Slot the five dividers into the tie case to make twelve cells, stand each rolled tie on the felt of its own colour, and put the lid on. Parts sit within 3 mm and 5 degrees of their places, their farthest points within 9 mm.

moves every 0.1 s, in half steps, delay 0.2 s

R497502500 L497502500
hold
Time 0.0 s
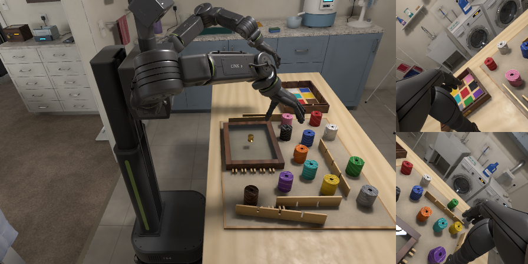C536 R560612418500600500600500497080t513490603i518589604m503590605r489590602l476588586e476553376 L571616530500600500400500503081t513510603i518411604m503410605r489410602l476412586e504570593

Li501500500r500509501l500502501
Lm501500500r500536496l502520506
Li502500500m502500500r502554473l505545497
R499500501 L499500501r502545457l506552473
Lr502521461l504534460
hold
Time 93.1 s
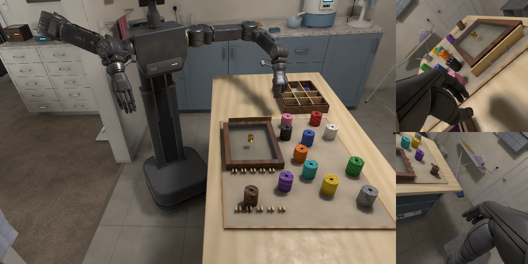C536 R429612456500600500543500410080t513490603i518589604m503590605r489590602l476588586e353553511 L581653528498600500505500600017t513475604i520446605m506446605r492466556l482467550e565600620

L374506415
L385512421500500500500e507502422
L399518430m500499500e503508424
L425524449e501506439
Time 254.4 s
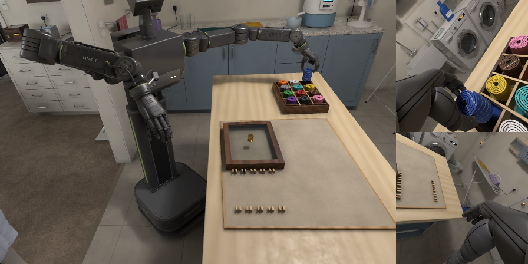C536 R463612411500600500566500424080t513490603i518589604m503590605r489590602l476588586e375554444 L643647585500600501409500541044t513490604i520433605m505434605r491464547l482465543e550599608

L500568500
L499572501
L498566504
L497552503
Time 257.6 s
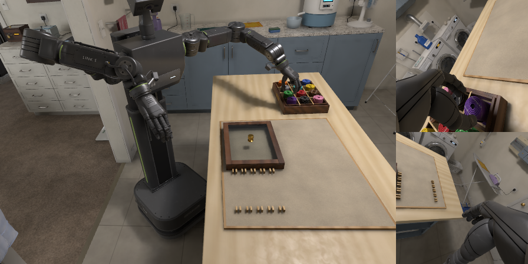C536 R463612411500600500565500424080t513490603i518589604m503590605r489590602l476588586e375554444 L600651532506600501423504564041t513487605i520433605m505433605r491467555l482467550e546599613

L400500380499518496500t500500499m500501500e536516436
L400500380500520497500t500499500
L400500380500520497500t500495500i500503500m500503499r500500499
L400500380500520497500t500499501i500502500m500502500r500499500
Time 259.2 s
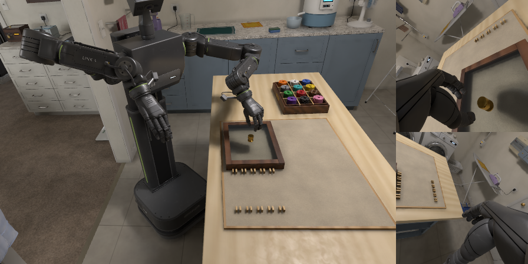C536 R463612410500600500565500424080t513490603i518589604m503590605r489590602l476588586e375554444 L546653465513599498450509586032t513483604i520438605m505438605r492467555l482467550e557611558

hold
L497504500500502500500
L499502501
hold
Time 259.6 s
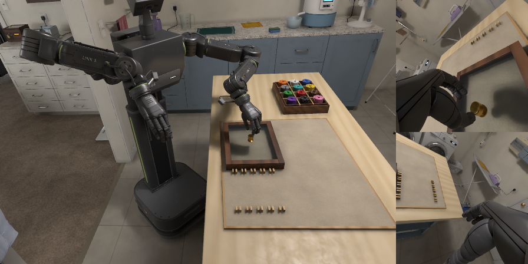C536 R463612411500600500566500424080t513490603i518589604m503590605r489590602l476588586e375554444 L544655463514599497453509588032t513483604i520439605m505439605r492467555l482467550e556613555

hold
L500514506
L501530507
L500546508
L500554506t500497500i500503500m500503500
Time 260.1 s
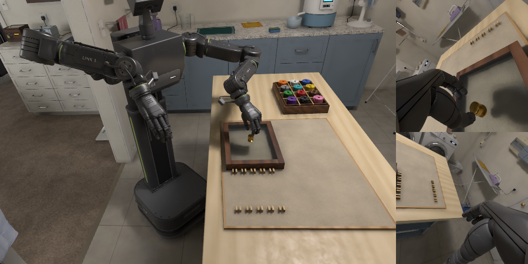C536 R463612411500600500565500424080t513490603i518589604m503590605r489590602l476588586e375554444 L544657463514599497453509588032t513483604i520439605m505439605r492467555l482467550e556613556

L498548504t500495500i500505500m500505500
L499540501
L499526501t500495500i500505500m500505500
Lt500496500i500501500m500505500
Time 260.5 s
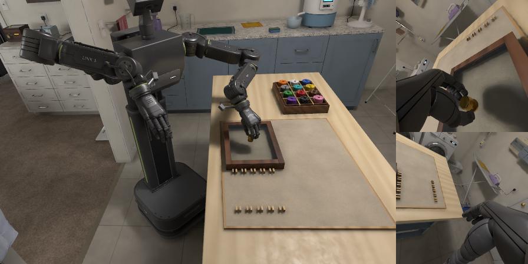C536 R463612411500600500566500424080t513490603i518589604m503590605r489590602l476588586e375554444 L544664464514599497453509588024t513479604i520443605m505443605r492467555l482467550e555617556

Lt500496500i500499500m501500500
L500502503t500496500m500499500
L500500503t500495500i500499500
Lt500495500
L500498500t500495500
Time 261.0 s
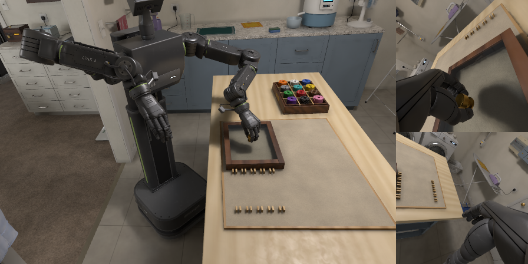C536 R463612411500600500566500424080t513490603i518589604m503590605r489590602l476588586e375554444 L544666464514599497453509588019t512475605i520443605m505444606r492467555l482467550e555618556

Lt500497499i500502500m500502499
L500496500t501492497i500505499m500505498r500499499l501500499
Lt501486495i499507498m500508497r500500497l501500498
L499496501t502484494i499507498
Li499507498m500507497r500500498l501500498
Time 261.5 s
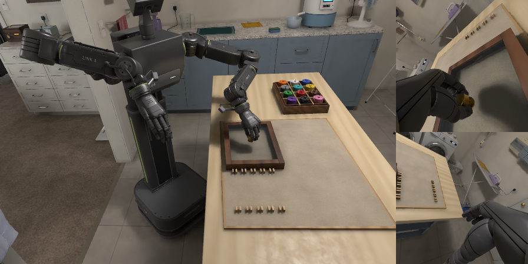C536 R463612411500600500566500424080t513490603i518589604m503590605r489590602l476588586e375554444 L545665464514599497453509588014t513471604i520445605m505445605r492466554l482467549e555617556

Lt501487495r500500498l501500498
Lt501488496i499507498r500500498
Lr500500498l500500498
hold
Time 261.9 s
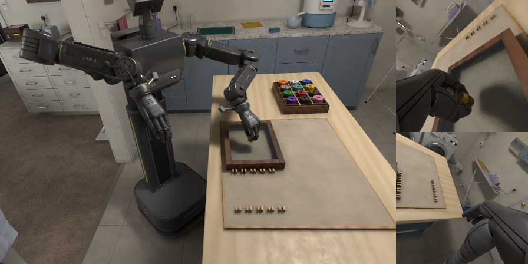C536 R463612411500600500566500424080t513490603i518589604m503590605r489590602l476588586e375554444 L544665464514599497453509588012t513470604i520445605m505446605r492467552l483467547e555617556

L499498501r500500498l500500498
L499490501
L499482501
L500466503r500499498l500499499
L501452504
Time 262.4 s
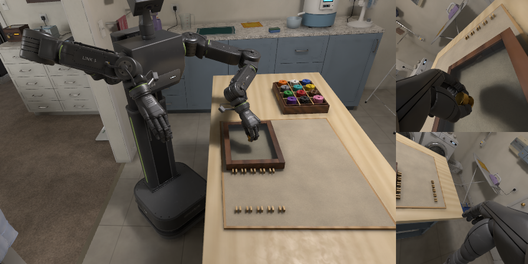C536 R463612411500600500566500424080t513490603i518589604m503590605r489590602l476588586e375554444 L544665464514599497453509588012t513470604i520445605m505446605r492467549l482467544e555617556

L505432512e511462509
L512418519e515452522
L527410538
L545412557
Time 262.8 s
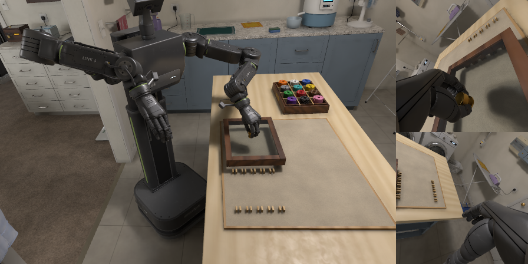C536 R463612411500600500566500424080t513490603i518589604m503590605r489590602l476588586e375554444 L545657464514599497453509588012t513470604i520445605m505446605r492466548l482466544e557613557

L565428582
L580448601
L592470614
L597484620
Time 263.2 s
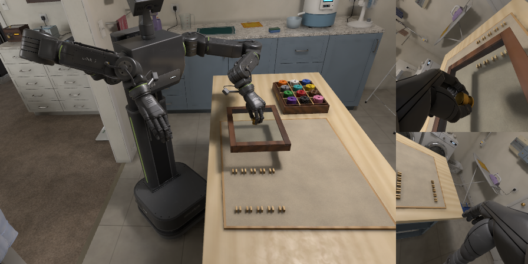C536 R463612411500600500566500424080t513490603i518589604m503590605r489590602l476588586e375554444 L552645472514599497453509588012t513470604i520445605m505446605r492466548l482466544e559606569

L597494622500502500500
L597498622
L597498622
L597498622
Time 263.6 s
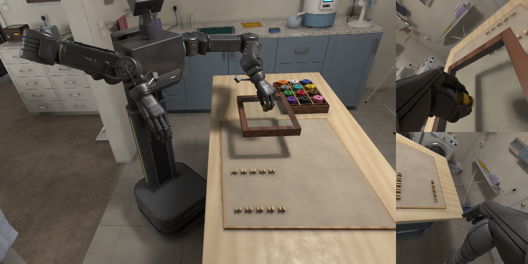C536 R463612411500600500566500424080t513490603i518589604m503590605r489590602l476588586e375554444 L567643490514599497454509588012t513470604i520445605m505446605r492466548l482466544e556603590

L597498622
L599498621
L599498621
L600498623
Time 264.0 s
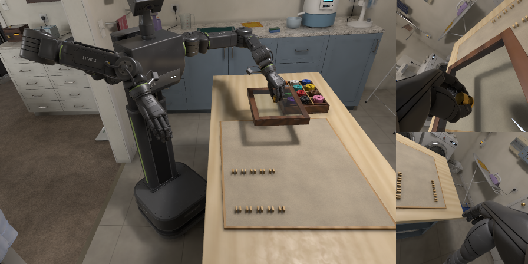C536 R463612411500600500566500424080t513490603i518589604m503590605r489590602l476588586e375554444 L582643508514599497454509588012t513470604i520445605m505446605r492466548l482466544e551600606

L599498624
L599498624
L597498622
L596496621
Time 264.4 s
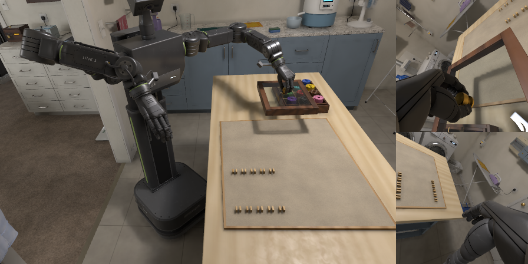C536 R463612411500600500566500424080t513490603i518589604m503590605r489590602l476588586e375554444 L597643526513599497454509588012t513470604i520445605m505446605r492466548l482466544e545597615

L593498618
L588500612
L580504601
L569508589
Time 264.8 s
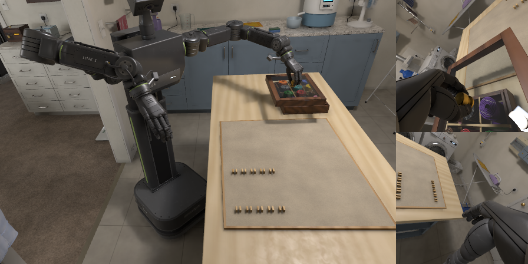C536 R463612411500600500566500424080t513490603i518589604m503590605r489590602l476588586e375554444 L612643544513599497454509588012t513470604i520445605m505446605r492466548l482466544e543596618

L555514571
L543518555
L527520538t500488496i499507498r500499499l500499499
L516520523
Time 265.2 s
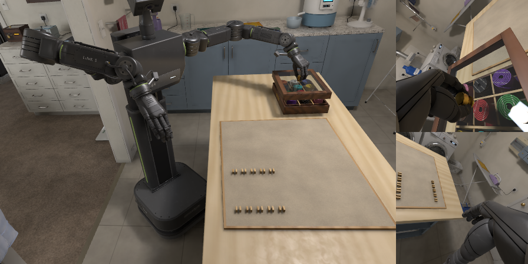C536 R463612411500600500566500424080t513490603i518589604m503590605r489590602l476588586e375554444 L622644556513599497454509588012t513470604i520445605m505446605r492466548l482466544e544597617

L505514512
hold
L499502501i499508498m500506498r499499500
hold
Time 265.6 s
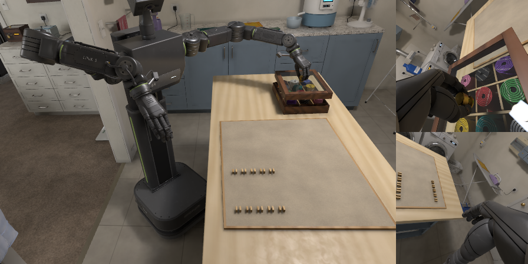C536 R463612411500600500566500424080t513490603i518589604m503590605r489590602l476588586e375554444 L626647561514599497454509588011t512470604i520445605m505447604r492465547l482465543e545598615

hold
hold
L498500504499496501500
L500502506499492501500
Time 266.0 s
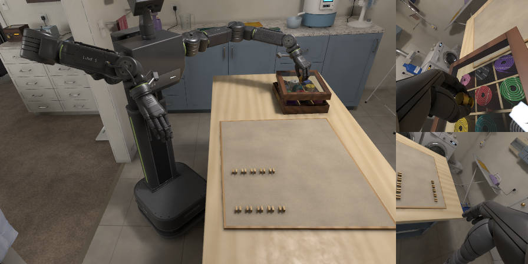C536 R463612411500600500566500424080t513490603i518589604m503590605r489590602l476588586e375554444 L626648561514599497454509588011t512470604i521446605m505447605r491464547l482465543e545598615

L501504507497488503500
L503506509497486503500
L501510507
L501516507499492501500t502488496
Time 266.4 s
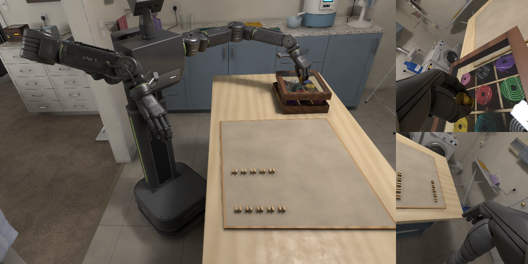C536 R463612411500600500566500424080t513490603i518589604m503590605r489590602l476588586e375554444 L626648561513599497451509586011t512470604i521446605m505446605r491464547l482465543e545598616

L498522504
L497524503
L497520503
hold
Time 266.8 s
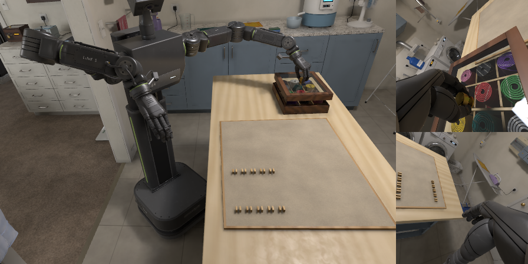C536 R463612411500600500566500424080t513490603i518589604m503590605r489590602l476588586e375554444 L627650562512599496447510584011t512470604i521446605m505447605r491464547l482465543e545598615

hold
L497500500
hold
hold
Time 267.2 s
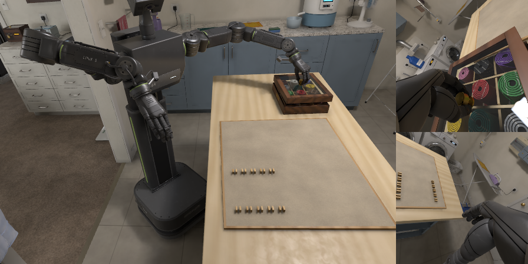C536 R463612411500600500566500424080t513490603i518589604m503590605r489590602l476588586e375554444 L627653563512599496447510584011t513470604i521446605m505447605r491464547l482465543e545598615

L497498500501500501500
L497500500503502503500
L497502500
L497504500
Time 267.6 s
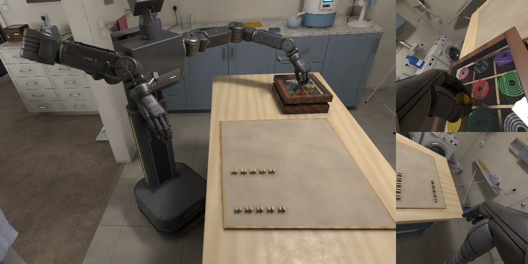C536 R463612411500600500566500424080t513490603i518589604m503590605r489590602l476588586e375554444 L627653562512599497447509584011t513470604i521446605m505447605r491464547l482465543e545598615

L496504498
L493504498
L492502497
L490500495
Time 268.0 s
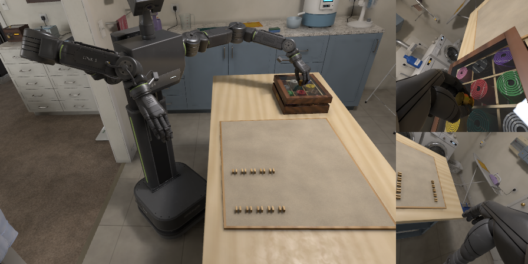C536 R463612411500600500566500424080t513490603i518589604m503590605r489590602l476588586e375554444 L627654562511599498447508585011t513470604i521446605m505447605r491464547l482465543e545599614

L490500495
L493502495
Lt503488496i498508497
L496504498
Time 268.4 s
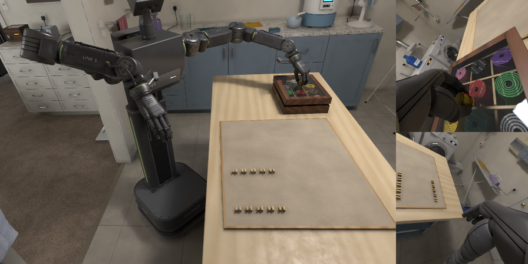C536 R463612411500600500566500424080t513490603i518589604m503590605r489590602l476588586e375554444 L626655561511599498447508585011t513470604i521446605m505447605r491464547l482465543e545599615

L497504500501500499500
L496504501
L496506501502500496500
L497506503
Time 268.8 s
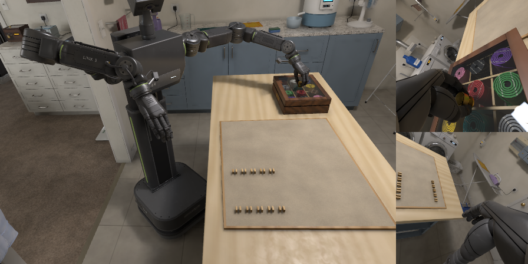C536 R463612411500600500566500424080t513490603i518589604m503590605r489590602l476588586e375554444 L625656561511599498447508585011t513470604i520446605m505447604r491464547l482465543e545599615

L499508501
L497508500
L497506500
hold
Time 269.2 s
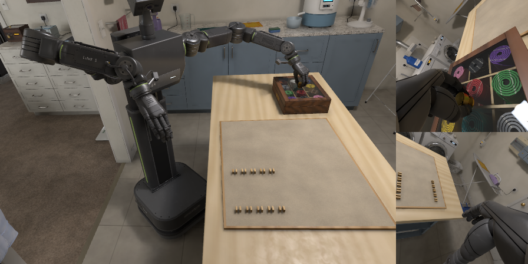C536 R463612411500600500566500424080t513490603i518589604m503590605r489590602l476588586e375554444 L625657561513599499447508585011t513470604i520446605m505447604r491464547l482465543e545599615

L497504500
hold
hold
L499498501
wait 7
L497500500t502491497i499505498m500504499
Lt501497500i500502500m500501500
Lt500501500i500499500m500499500
Lt500501500i500499500m500498500
Lt500502500i500498500
Lt500502500i500498500m500497500
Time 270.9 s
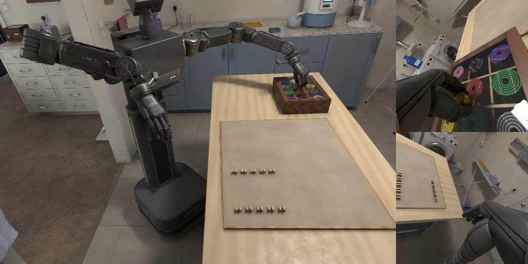C536 R463612411500600500566500424080t513490603i518589604m503590605r489590602l476588586e375554444 L625657561513599499447508585014t513472604i521444605m505446605r491464547l482465543e545599615

Lt500509500i500493500m500493500r500500501l500500501
Lt501513500i499492500m500491500l500501503
Lt501514499i499495500m500494500r500502505l500502505
Lt501512499i500499500m500499500r500501503l500501503
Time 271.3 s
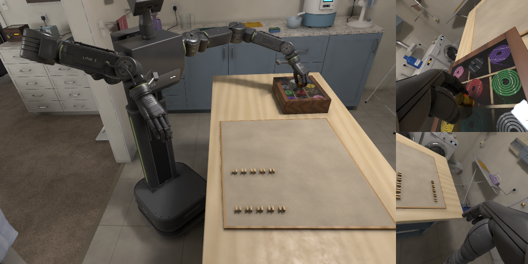C536 R463612411500600500565500424080t513490603i518589604m503590605r489590602l476588586e375554444 L625657561513599498447508585023t512476604i521440605m505440605r491464548l482465543e545599615

L499500501t500510499i500499500m500499500r501502504
L499488501t500508500i500498500m500498500r501501503l501500501
L497470500t500508500i500495500m500495500r500501503
L496442501t500505501i500492501m500492501r500500503l501501503
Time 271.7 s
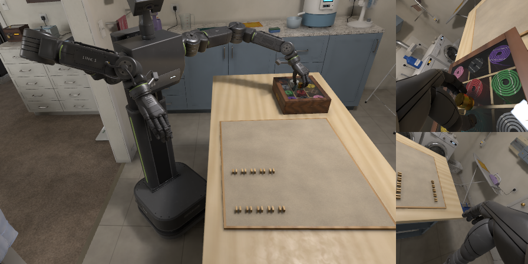C536 R463612411500600500565500424080t513490603i518589604m503590605r489590602l476588586e375554444 L625657561513599499447508585041t513490603i520436605m505436605r492466552l481467547e545599615

L493420507t500499501i500495500m500495500r500500501
L478402523t500503501i500492500m500491500r500499501
L465398541t500501501i500496500m500496500
L453408552t500507500i500491500m500491500
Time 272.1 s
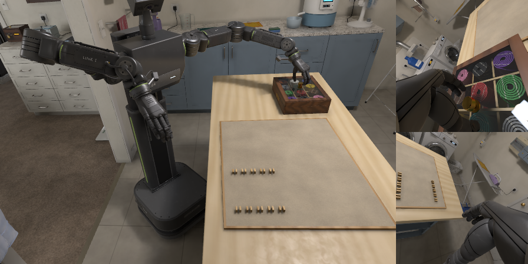C536 R463612411500600500565500424080t513490603i518589604m503590605r489590602l476588586e375554444 L625648562513599499447508585053t513495604i520429605m506429605r492467555l482468549e543597617

L450424558t500502500i500497500m500498500
L456444549t500506500i500493500m500493500
L466462537t500510499i500493500m500490500
L478478523t500510499i500492500m500489500
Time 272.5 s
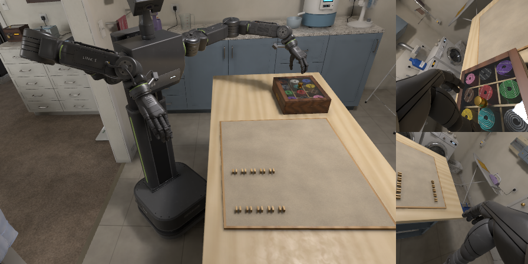C536 R463612411500600500566500424080t513490603i518589604m503590605r489590602l476588586e375554444 L619635569513599499447508585065t513500605i520422605m506422605r492466555l482468550e536592625

Li500495499
Li500496499
hold
Lt500501500
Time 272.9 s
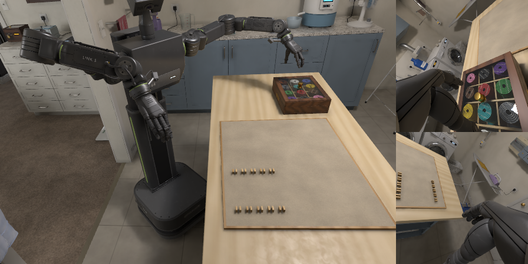C536 R463612411500600500565500424080t513490603i518589604m503590605r489590602l476588586e375554444 L616631573513599499447508585081t513510604i520414605m506411605r492466555l482468550e534590627

hold
hold
hold
L499502501
L500502503
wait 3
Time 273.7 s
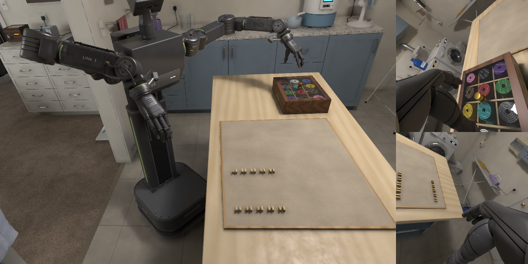C536 R463612411500600500566500424080t513490603i518589604m503590605r489590602l476588586e375554444 L616631573513599498447508585081t513511603i520411604m506411605r492466555l482468550e534590627

hold
hold
hold
hold
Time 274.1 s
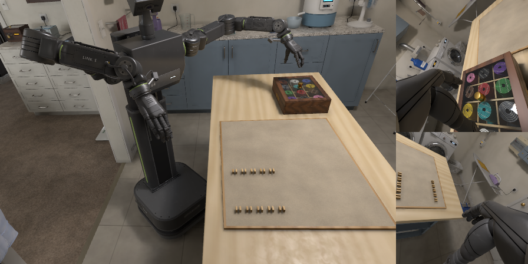C536 R463612411500600500566500424080t513490603i518589604m503590605r489590602l476588586e375554444 L616631573513599498447508585081t513511603i520411604m506411605r492466555l482468550e534590627

hold
hold
hold
hold
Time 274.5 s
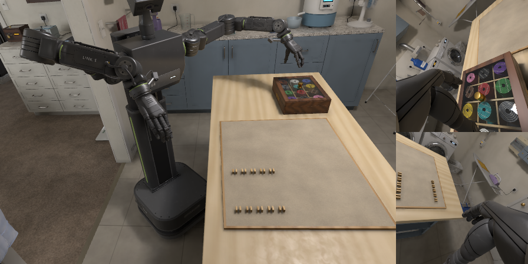C536 R463612411500600500566500424080t513490603i518589604m503590605r489590602l476588586e375554444 L616631573513599498447508585081t513511603i520411604m506411605r492466555l482468550e534590627

done
